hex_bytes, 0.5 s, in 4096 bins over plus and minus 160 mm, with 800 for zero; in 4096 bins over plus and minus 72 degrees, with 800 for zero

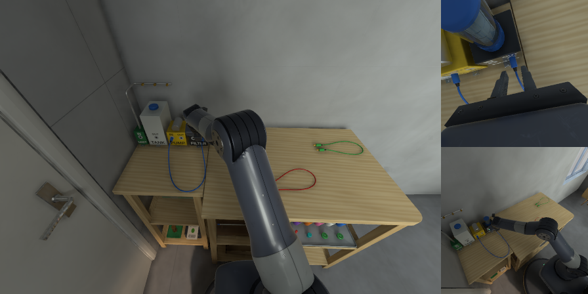R -97 567 651, 2 90 43, 100 -1 -3, 30. Base. Camera 658, 0 69 72, 100 0 0

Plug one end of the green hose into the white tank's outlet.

75D8026728017F8800B96800800800
